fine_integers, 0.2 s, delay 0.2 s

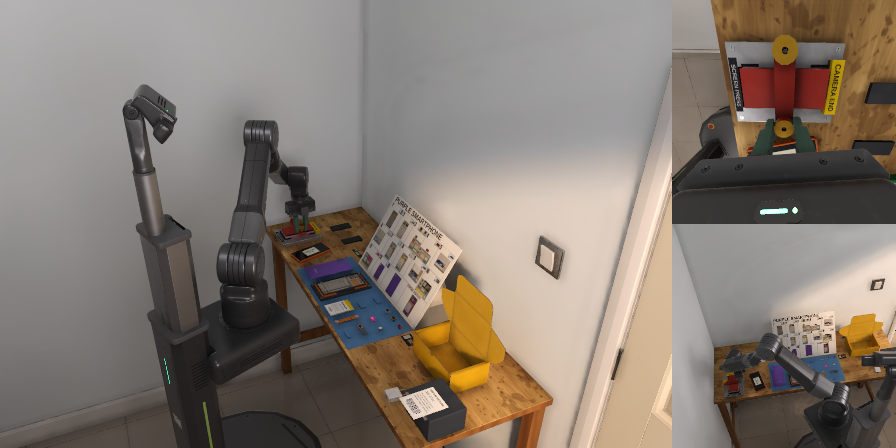R 550 362 61, -1 0 -100, 98 -22 0, 25. Base. Camera -641 -1240 1195, 57 66 -49, 75 -66 -1
55001,36195,6062,-24494,-19641,84,2550,0,0,0

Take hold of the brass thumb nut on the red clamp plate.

55036,36188,6159,-23415,-20967,48,4049,1,0,0
